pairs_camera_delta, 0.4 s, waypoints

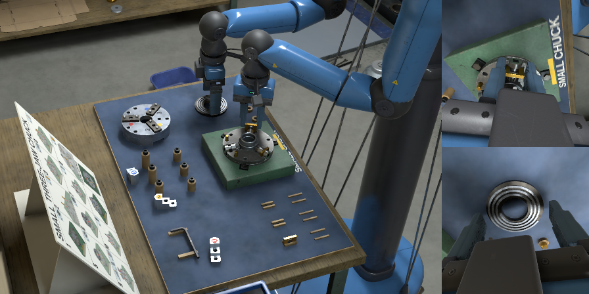R -25 -132 1970, -4 75 66, -18 -66 73, 94. L 76 -64 1830, -3 75 66, 99 13 -10, 29. Base. Camera 1250, 4 -75 -66

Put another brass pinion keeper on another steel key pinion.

R: position x=+0 y=+0 z=+0 | L: position x=+1 y=+4 z=+5 grip=-29 | base forward=+0 left=+0 turn_left=+0.0
